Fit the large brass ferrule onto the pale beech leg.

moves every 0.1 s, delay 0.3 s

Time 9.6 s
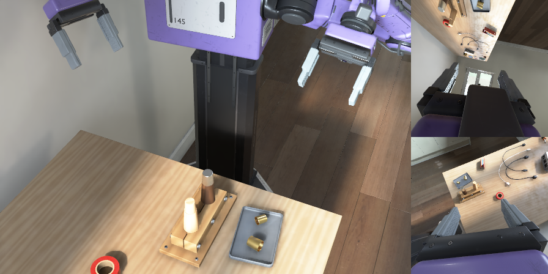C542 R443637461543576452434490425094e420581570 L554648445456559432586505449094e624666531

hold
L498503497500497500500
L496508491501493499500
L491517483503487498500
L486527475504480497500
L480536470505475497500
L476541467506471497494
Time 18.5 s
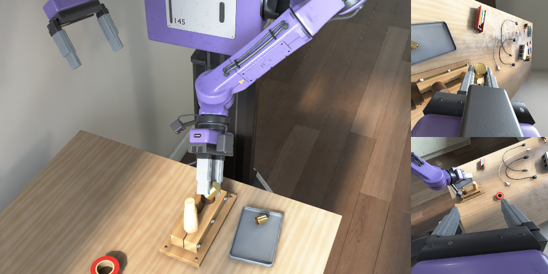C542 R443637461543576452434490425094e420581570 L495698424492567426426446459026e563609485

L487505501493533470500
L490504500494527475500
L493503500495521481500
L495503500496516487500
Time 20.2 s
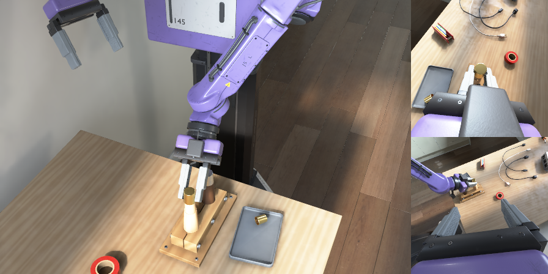C542 R443637461543576452434490425094e420581570 L487703424481564426403501525026e548605488

L500509501
L500509501
hold
hold
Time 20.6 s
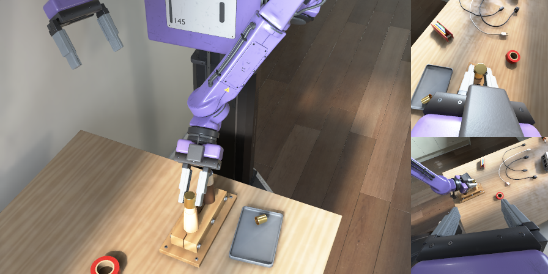C542 R443637461543576452434490425094e420581570 L487706424481564425403501525026e547607486

hold
L500503501501500500512
hold
hold
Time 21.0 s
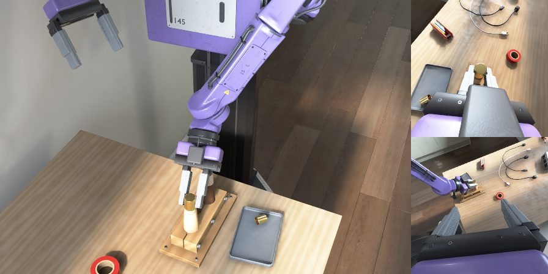C542 R443637461543576452434490425094e420581570 L487707424481564425403501525026e546607486

hold
L500498500
L500492499
L499484497
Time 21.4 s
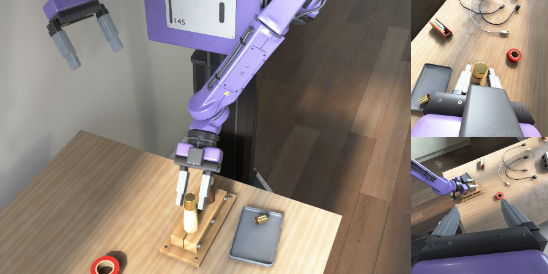C542 R443637461543576452434490425094e420581570 L487708424481564426403501525038e546608486

L499476496500499500500
L499472496500499501500
L499474497e509487509
L499479498
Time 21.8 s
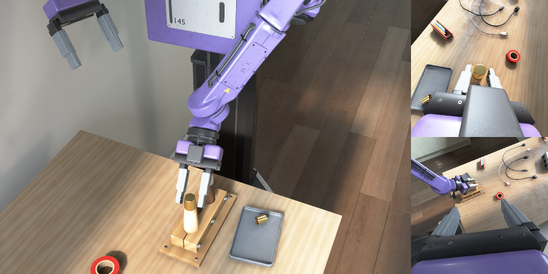C542 R443637461543576452434490425094e420581570 L487704423482564426403501525038e547605488

hold
L500495499
hold
hold
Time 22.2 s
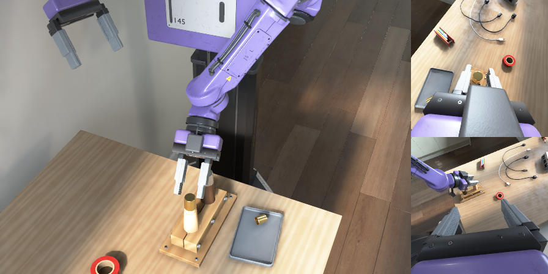C542 R443637461543576452434490425094e420581570 L487697423481564426403500524038e549602490

L500499500500500500462
hold
hold
L500500500
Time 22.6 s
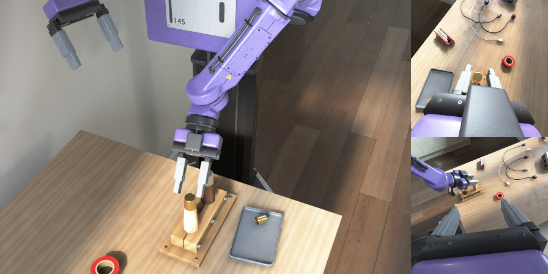C542 R443637461543576452434490425094e420581570 L487696423482564426403500524022e550601490

hold
L500503500
L500506500
L500509500
L500511500
L500512500
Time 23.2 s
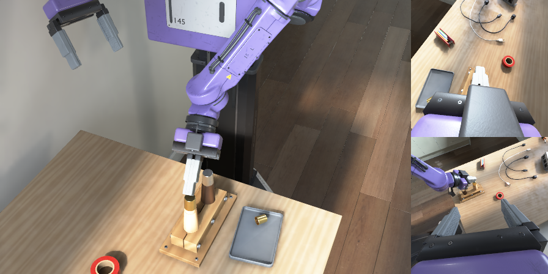C542 R443637461543576452434490425094e420581570 L487697423482564426403500524000e549602490

L501516501
L501519500
L501522499
L501522498
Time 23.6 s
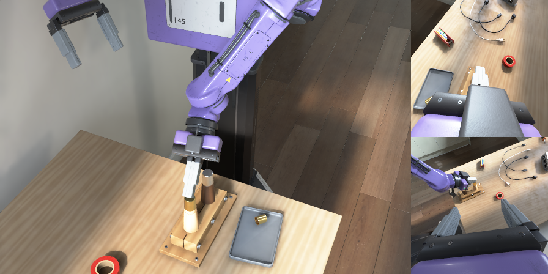C542 R443637461543576451434490425094e420581570 L486698423481563425403500524000e549603489

L501519498
hold
hold
hold
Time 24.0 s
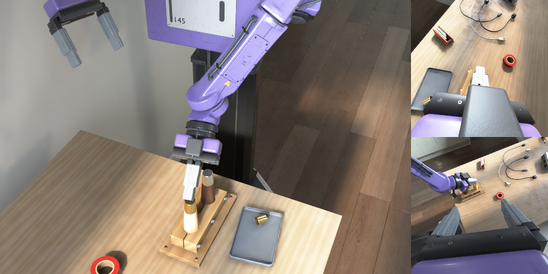C542 R443637462543576451434490425094e420581570 L486701423481562424403500524000e548605488

L502518498
hold
hold
L502512499
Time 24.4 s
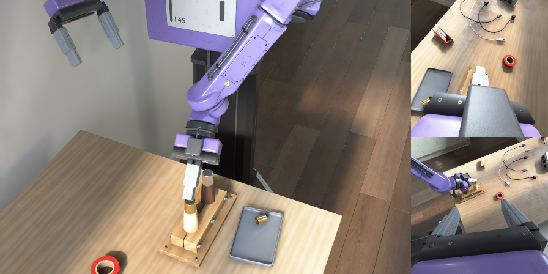C542 R443637462543576451434490425094e420581570 L486701423481561423403500524000e548605488

L502506498
L501501498
L501498498
L500497499
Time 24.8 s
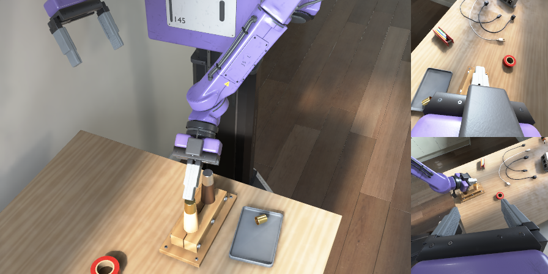C542 R443637462543576451434490425094e420581570 L487701423481562424403500524000e548605488

L500497500501500500537
hold
hold
hold
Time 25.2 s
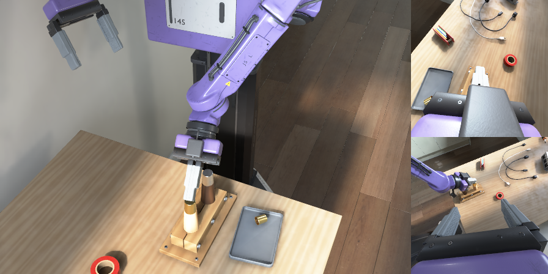C542 R443637461543576452434490425094e420581570 L487700422482564425403500524000e548603489

L500501500
L500506500
L500512501
L500515500
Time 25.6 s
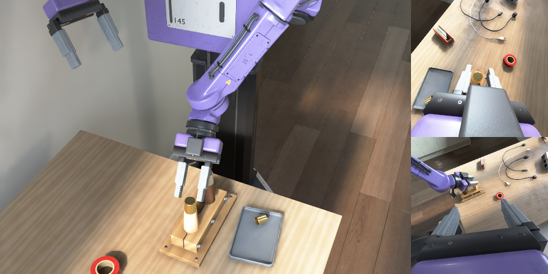C542 R443637461543576452434490425094e420581570 L487700422481564426403500524037e549603489

L500515500
hold
hold
hold
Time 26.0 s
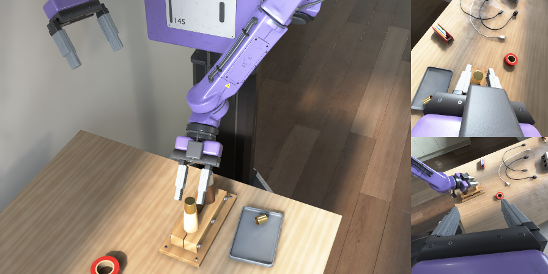C542 R443637461543576452434490425094e420581570 L487703423481564426403500524037e547606487

hold
L500501500500500500463
L500501500
hold
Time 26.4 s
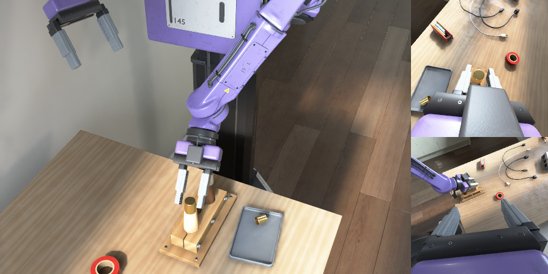C542 R443637461543576452434490425094e420581570 L487705423481564426403500524037e547606487

hold
L500500500
L500497500
hold
L500496500
hold
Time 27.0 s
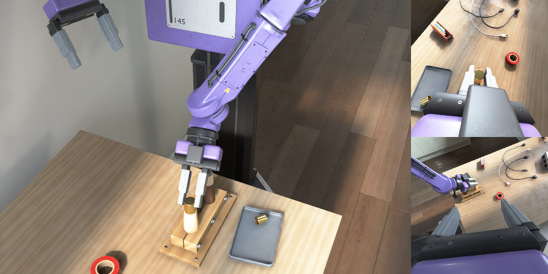C542 R443637461543576452434490425094e420581570 L487705423482564426403500524024e547606487

hold
L500496500499500500518
hold
hold
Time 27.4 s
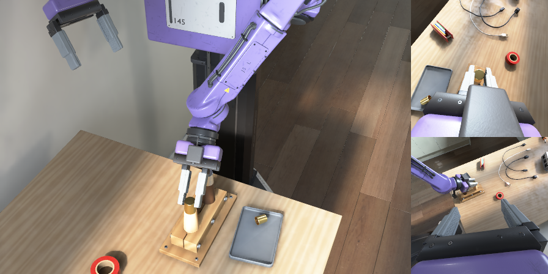C542 R443637461543576452434490425094e420581570 L487705423482565426403500524024e547606487

hold
L500500501500500500510
L501494503
L501484507500500500519
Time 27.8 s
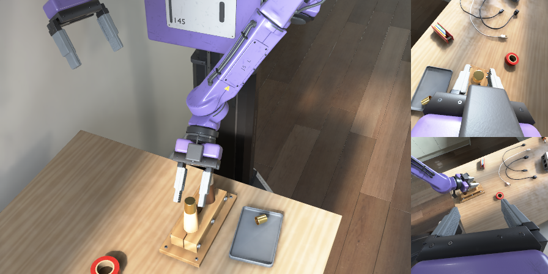C542 R443637461543576452434490425094e420581570 L487704423482564425403500524042e547606487

L504470515
L505460523500500500516e517472524
L508457530
L509460534500500500506
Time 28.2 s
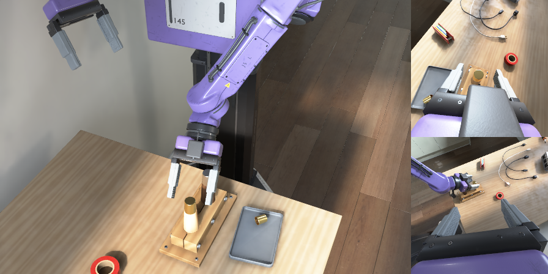C542 R443637461543576452434490425094e420581570 L487700424482564426403500524071e549602490

L508468530
L506477524
L503487514
hold
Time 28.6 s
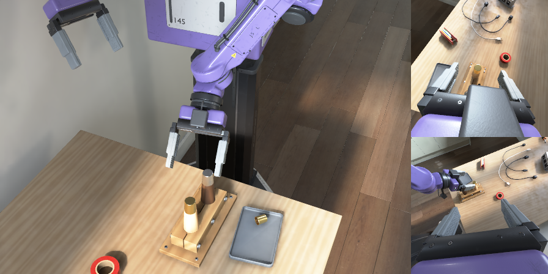C542 R443637461543576452434490425094e420581570 L490686435481564425403500524093e555592500

L501499502
hold
hold
hold
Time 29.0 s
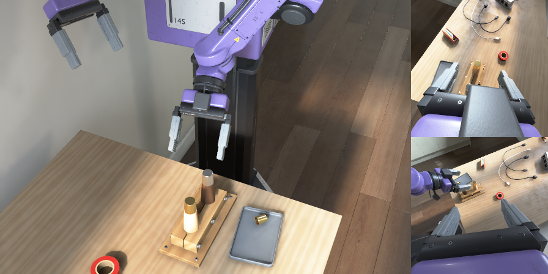C542 R443637461543576452434490425094e420581570 L491683438481564426403500524093e557590503

hold
hold
hold
hold
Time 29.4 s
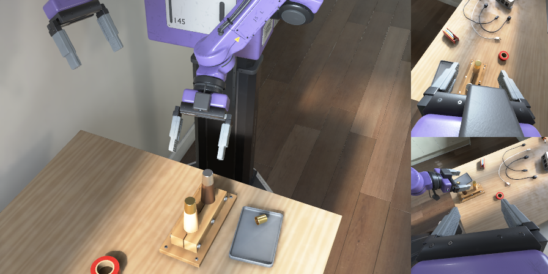C542 R443637461543576452434490425094e420581570 L491683438482564426403500524093e557590503

hold
hold
hold
hold
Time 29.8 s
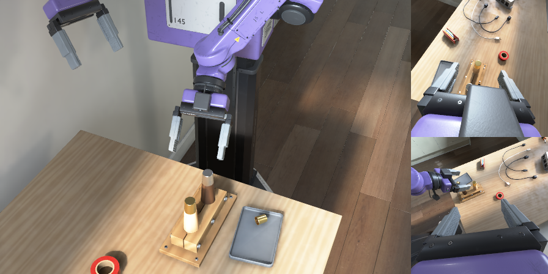C542 R443637461543576452434490425094e420581570 L491683438482564426403500524093e557590503

done
